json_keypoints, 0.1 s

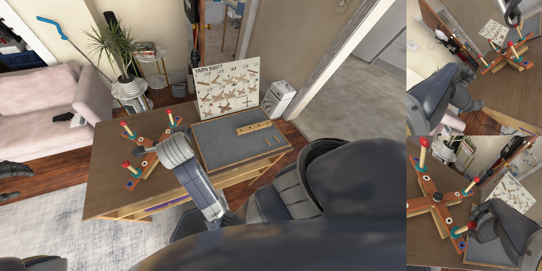R 387 -20 195, 7 -3 -100, 98 -18 8, 18, tips 14 30 124, 24 62 125, 6 63 125, -10 43 56, -22 42 51. L 383 471 244, 26 -31 -91, -59 70 -41, 56, tips 15 -11 125, 21 -82 126, 4 -82 125, -13 -83 122, -27 -84 109. Base. Head -19 56. Camera 99 -20 670, 53 -18 -83, -32 -95 0
{"right": {"points": [378.5, -16.2, 315.1, 368.5, -17.0, 194.0, 405.6, -23.7, 196.9], "thumb": [14.2, 29.6, 124.0], "index": [24.3, 61.6, 125.2], "middle": [6.5, 63.2, 125.3], "ring": [-9.8, 42.9, 55.5], "little": [-22.1, 41.9, 51.0]}, "left": {"points": [351.4, 508.8, 353.8, 360.9, 498.1, 228.8, 405.4, 444.9, 259.8], "thumb": [15.0, -11.2, 124.7], "index": [21.1, -82.3, 125.7], "middle": [4.2, -81.9, 125.2], "ring": [-12.6, -82.7, 121.8], "little": [-27.0, -84.1, 109.0]}, "base": [0.0, 0.0, 0.000], "head": [-0.329, 0.976]}

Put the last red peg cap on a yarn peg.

{"right": {"points": [378.2, -16.6, 314.5, 374.8, -18.5, 194.0, 398.7, -22.9, 195.8], "thumb": [14.3, 31.1, 123.6], "index": [24.2, 61.7, 124.7], "middle": [6.4, 62.2, 124.8], "ring": [-9.9, 42.3, 55.8], "little": [-21.5, 41.5, 51.2]}, "left": {"points": [370.6, 479.8, 354.5, 380.5, 469.4, 230.8, 422.0, 424.2, 255.6], "thumb": [15.0, -16.5, 124.7], "index": [21.1, -77.5, 125.7], "middle": [4.2, -76.6, 125.3], "ring": [-12.6, -77.4, 121.8], "little": [-27.0, -79.3, 109.0]}, "base": [0.0, 0.1, 0.000], "head": [-0.327, 0.975]}
